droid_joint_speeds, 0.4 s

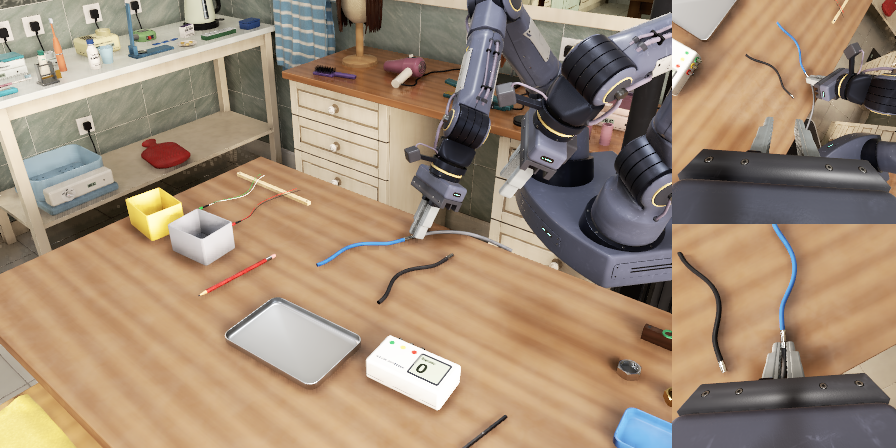R joints -36 52 10 89 -55 42 65, 492 134 16, 42 12 -90, 27 -96 0, 7. L joints 3 -1 -19 90 10 78 -44, 409 341 222, 27 -40 -88, -36 -89 29, 30. Torso joints 466. Camera 781 1156 668, -10 -85 -51, -99 14 -3

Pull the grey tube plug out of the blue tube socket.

[0.02, -0.05, 0.05, -0.02, 0.04, 0.05, -0.10, 1.00, 0.00, 0.00, 0.00, 0.00, 0.00, 0.00, 0.00, 0.73, 0.000]
